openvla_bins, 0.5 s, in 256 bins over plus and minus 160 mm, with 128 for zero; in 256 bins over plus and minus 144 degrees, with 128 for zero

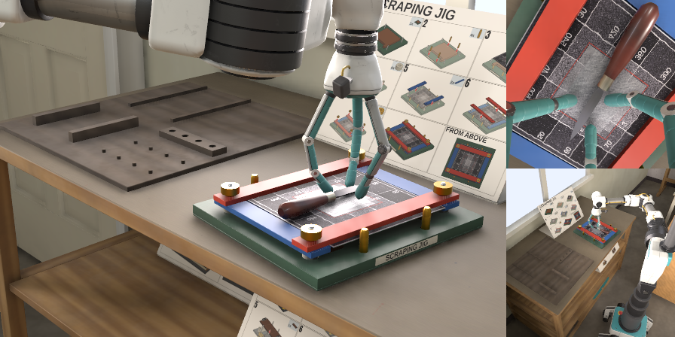R 139 26 1199, -3 94 34, -66 -27 70, 39, tips 0 -26 199, 22 13 200, -22 13 199. Base. Camera 508, 0 -93 -36

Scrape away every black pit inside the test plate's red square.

128 127 128 128 128 128 48 128 131 128 124 125 128 132 126 128 128 128 128
